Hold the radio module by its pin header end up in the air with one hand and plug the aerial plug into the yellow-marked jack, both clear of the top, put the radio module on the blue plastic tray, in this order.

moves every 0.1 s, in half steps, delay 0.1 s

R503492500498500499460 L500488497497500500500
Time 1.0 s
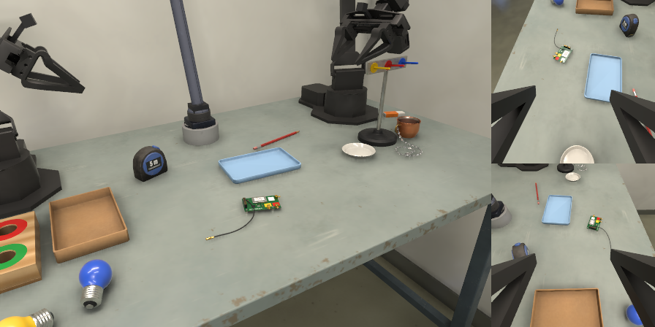C527 R434539391569565533553486416066 L549544444442570459450510586066

R507498498492492497460 L495484494491506496500
R515506496484480498460 L488476489483518490500
R526518492473464500465 L482472481473532482500
R536524489466452499500 L475476476468544476500
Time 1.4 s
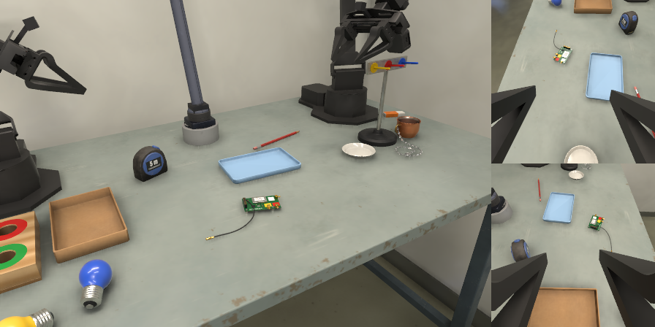C527 R435541391567566535558483420042 L548543443442570459455515588066

R541528485458444499500 L472488474466552472500
R545532483457440498500 L470500473464558468500
R546534482455436497500 L470508473465562467500
R547536480455436497500 L470512473465564467500
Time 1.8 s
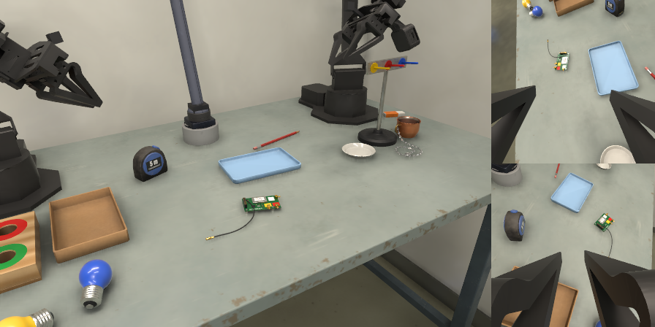C527 R441547390554574539580469448020 L544544440442573463487536592066

R547536480456434495500 L470514473467564468500
R547536480458434493500 L472516474465564469500
R547534480459432492500 L473518472465566469500
R547534480459432492500 L473518472466566472500
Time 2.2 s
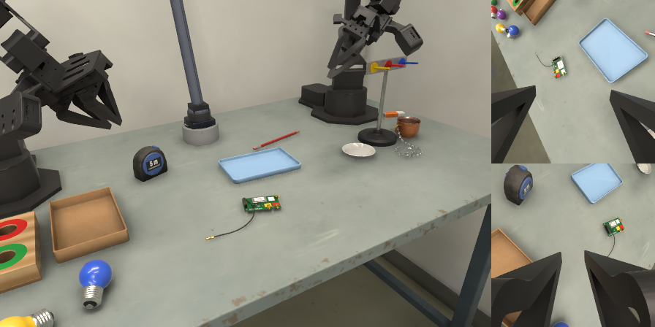C527 R447555387540583539591460490020 L540548436444577471528551581066

R549534481459432492500 L473518472466566472500
R549534481462430491500 L473520472466568475500
R549534481463430493500 L471520471466568475500
R550534480463430493500 L471520471466568475500
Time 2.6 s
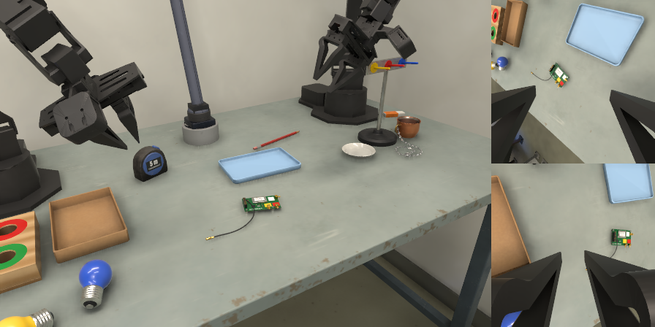C527 R454562385528589535585460535020 L536554433446581478564556553066

R551534478463430493500 L471518471467568478500
R551534478466428492500 L473516472467568478500
R551532478468428493500 L473516472468570479500
R551532478468428493500 L473516472467570481500
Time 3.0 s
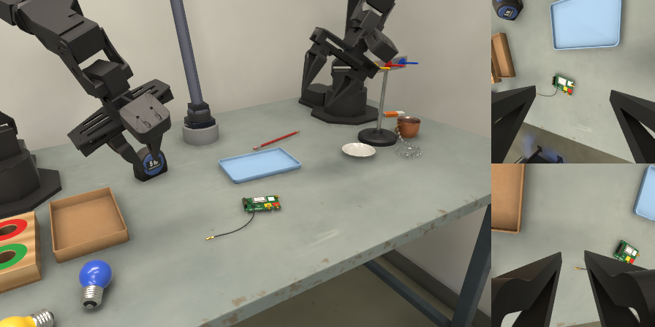C527 R461569382517595527561468573020 L532559429450585484584552513066

R553532479469428495500 L471518471467570481500
R553532479469426495500 L471518471467570481500
R553532479471426496500 L471518471469570482500
R553530479472426497500 L471518471468572483500
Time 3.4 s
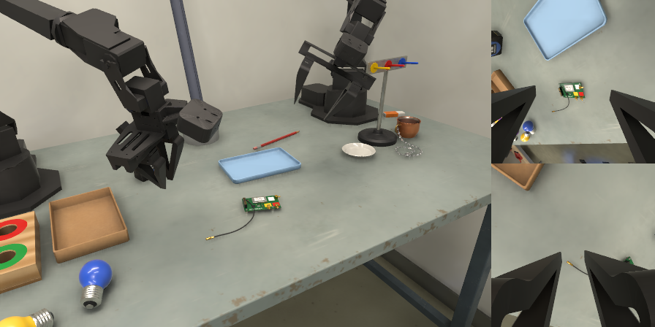C527 R467577380508598518524481595020 L528564425454588489586540469066

R553528479474428498500 L471520471469572485500
R553526479474430498500 L471520471469572485500
R549524481476436499500 L471518471469570485500
R545520483478444499500 L471518471469572485500
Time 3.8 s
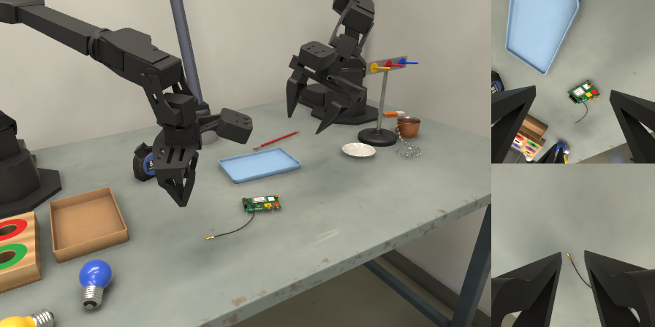C527 R474584377502600507483494598020 L524570422459591493568525431066

R537510487484458498500 L471516471471570486500
R527500490 L471516471472570487500
L475512474476562489500
L478510476477556490500
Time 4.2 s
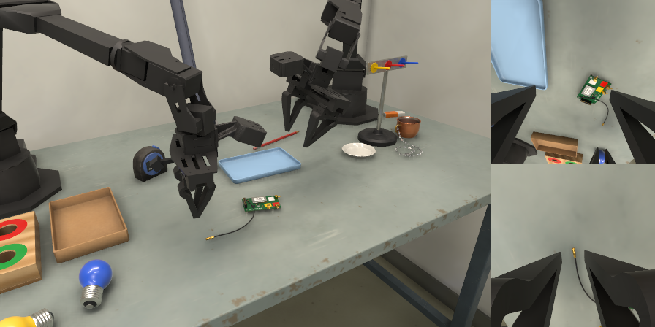C527 R478587376500600500461500592020 L520575418464593495535508407066

L483502480482540494500
hold
L493488490
hold
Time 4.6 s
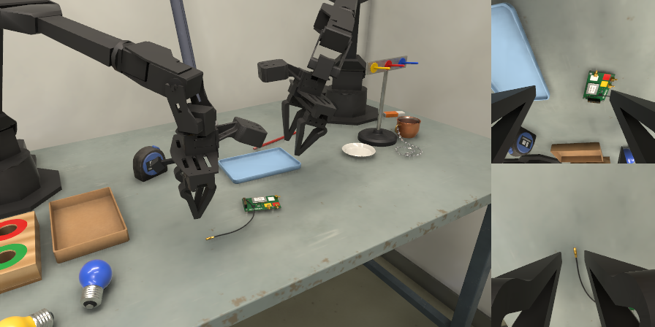C527 R478588376500600500461500592020 L518578416467594495514500401066

R512486497498498496494
R517496500
R525512504499494494500
R532526511499492494500
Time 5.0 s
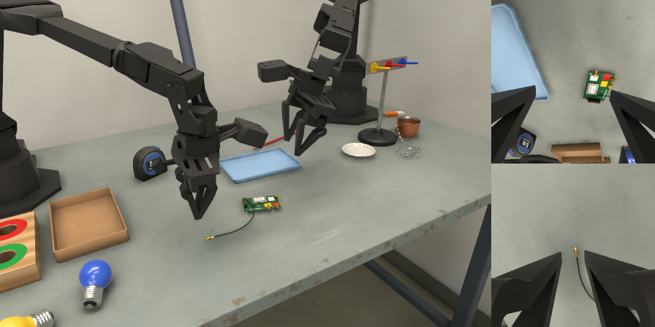C527 R478588375499600500461500592020 L518578416467594495514500401066

R536532515499490494500
R538530516499490494500
R535522513
R528512509500494493500
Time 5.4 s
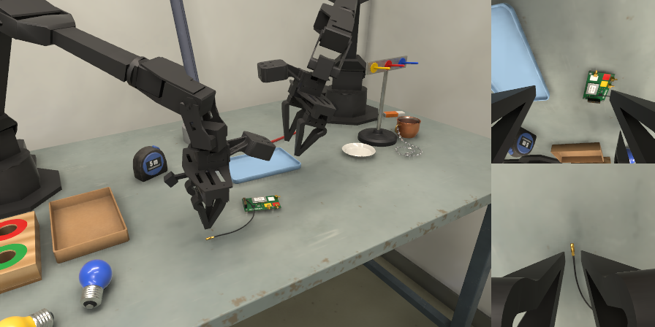C527 R482595378499600500456500590014 L518578416467594495514500401066

hold
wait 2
R512488497
R508492493495500496500
R503498492494502498500
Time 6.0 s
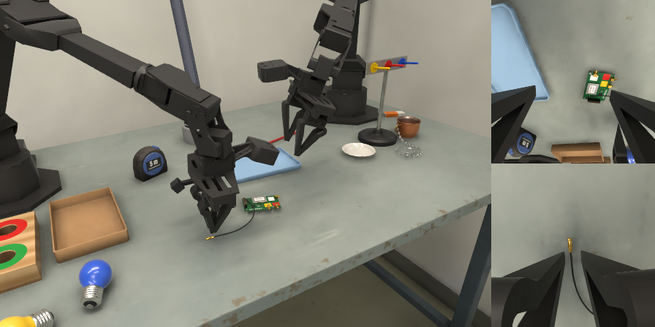C527 R484598379500600501455499589014 L518578416467594495514500401066

R506502492
R508506496497502498500
R513508500
R516506502
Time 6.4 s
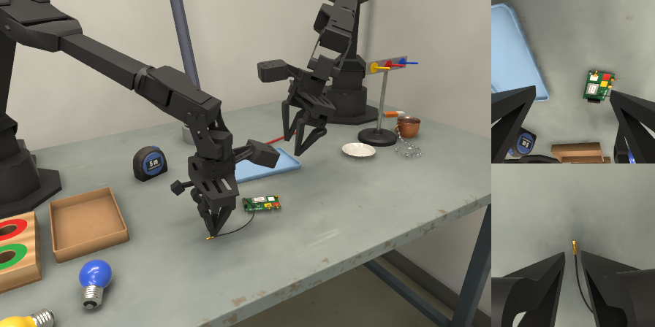C527 R484599378500600499456501590014 L518578416467594495514500401066

R519504502
R520498500498500493500
R520494497
hold
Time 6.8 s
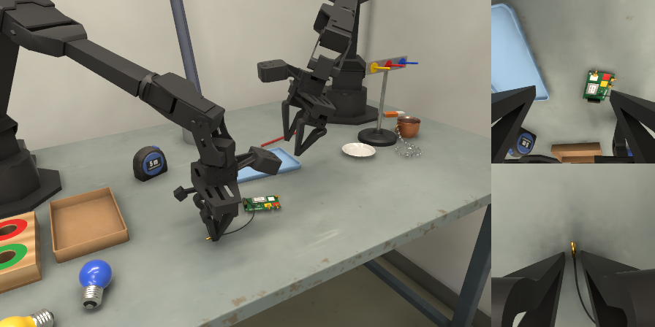C527 R484602378499600499456501590014 L518578416467594495514500401066

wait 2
R507472500
R503456502500498493500
R500452503
R502454501
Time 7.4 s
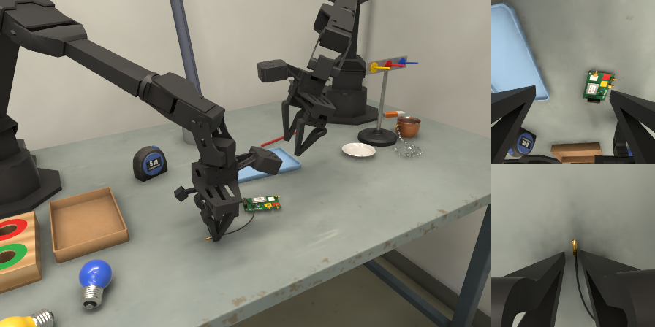C527 R484601378500600499456501590014 L518578416467594495514500401066

R508470499498500493500
R511486498
R516496499
R517502500496500495500
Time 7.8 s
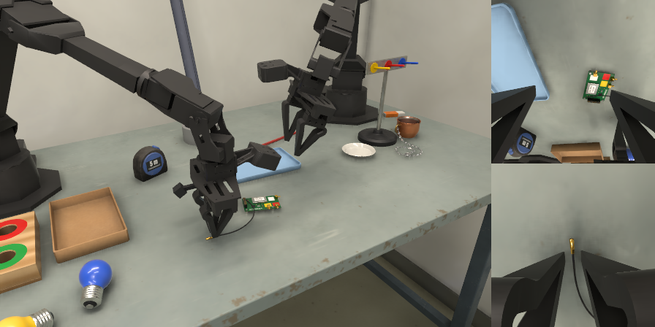C527 R484600378500600499456501590014 L518578416467594495514500401066

R514504501
hold
R513492500498500496500
hold
R511488498
R504472498
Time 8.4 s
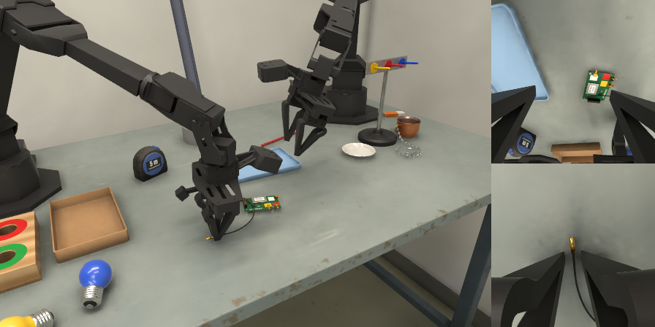C527 R485602379500600499456502590014 L518578416467594495514500401066

R498456496499500494500
R496452495
R499454494
R506470495
R511488498
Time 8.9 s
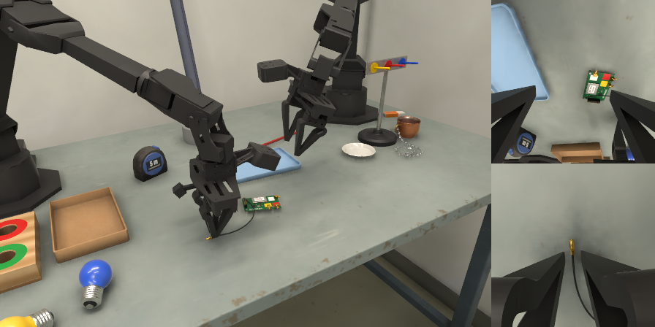C527 R484600378500600499455501590014 L518578416467594495514500401066

R516496499
R516502499498500496500
hold
R513496500
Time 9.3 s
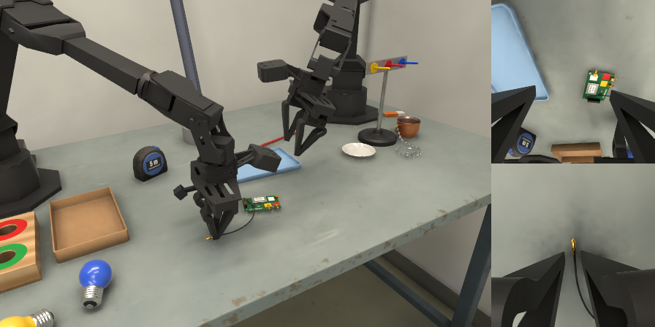C527 R484601378500600499456501590014 L518578416467594495514500401066

R513490500
hold
R513490500498500496486
hold
hold
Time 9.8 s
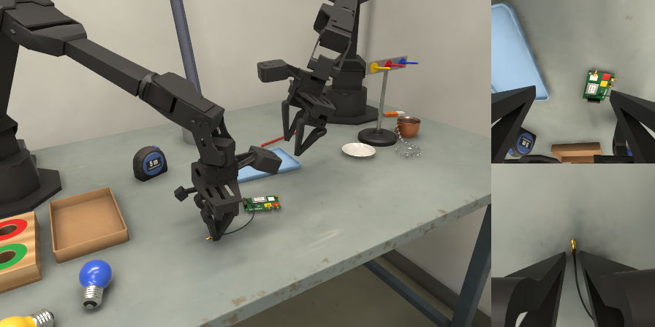C527 R485602378500600498456501590008 L518578416467594495514500401066

hold
R511486498
R508460496496500495500
R502428491495500494500
R484392485495498494500
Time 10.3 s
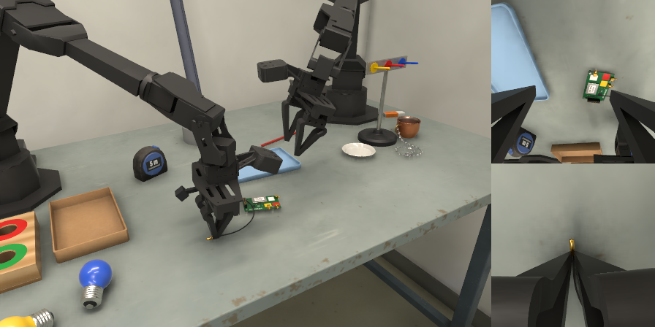C527 R485602379500600498456501590002 L518578416467594495514500401066

R466362482493494490500
R450362497491482486500
R439382522489468484500
R442402554484454481500
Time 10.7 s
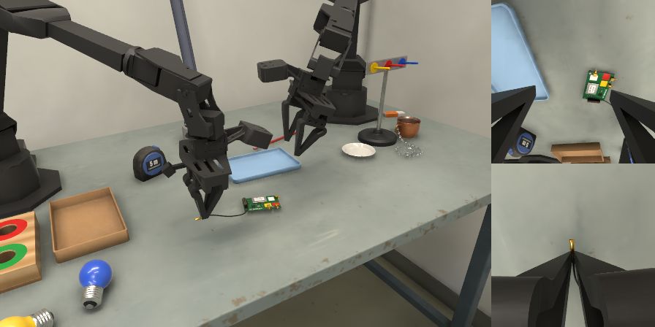C527 R480588377501600496452504588002 L518578416467594495514500401066

R453414577482442477500 L493486492
R458422591479436472500 L477492478
R458426593477434470500 L457502463499502502500
R458428591477436468500 L440508450
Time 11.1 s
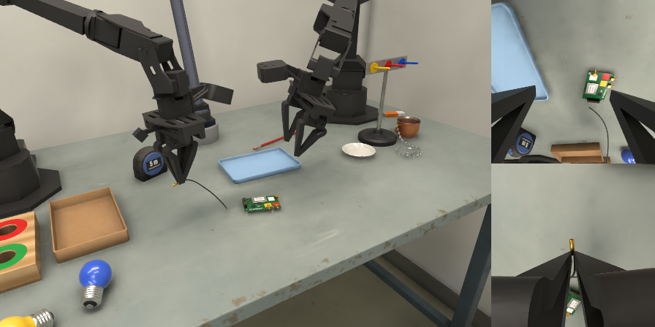C527 R471577388511599491430515569002 L518578415467594495514500401066

R458432586477438468500 L429514445
R461436579479440467500 L431512446496500502500
R465442571481446468500 L438510449
R471448559483454472500 L449502455493500502500
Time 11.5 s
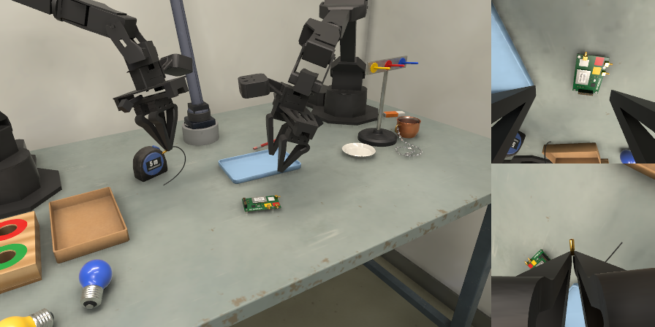C527 R464568402530594486413533537002 L508583408467594497514501401066

R477456548486462475500 L459498462492500504500
R486468532489476482500 L473490472
R492476517494488488500
hold
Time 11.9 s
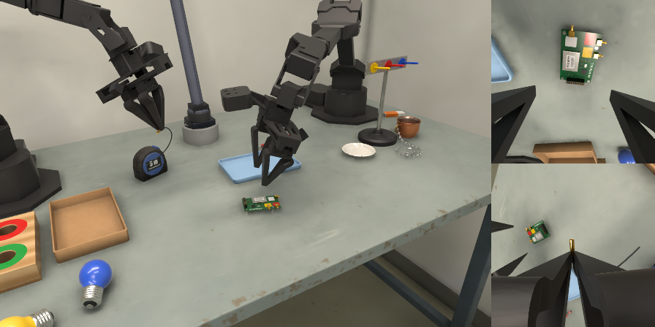C527 R460563411544589488412545514002 L502586402466594495514500401066

hold
hold
hold
hold
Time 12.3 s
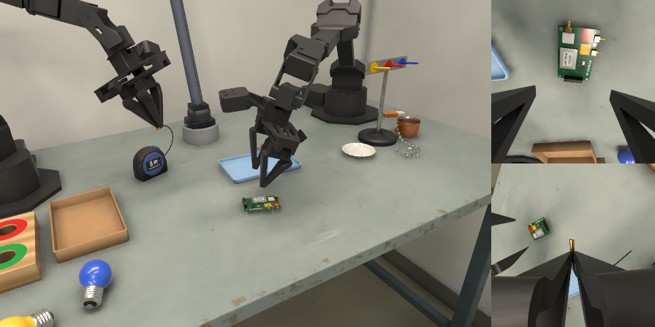C527 R459562411545588488412546512002 L501586402466594495514500401066

hold
hold
hold
hold
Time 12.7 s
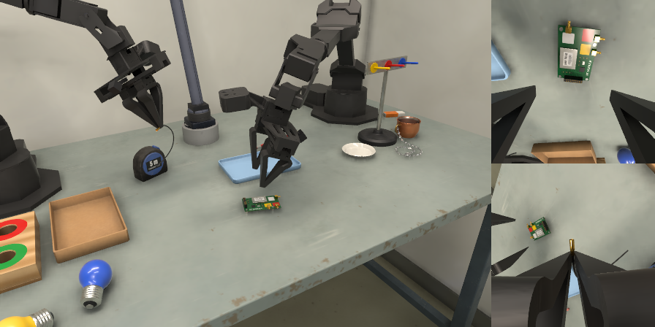C527 R459562411545588488412546512002 L501586402466594495514500401066

hold
hold
hold
hold
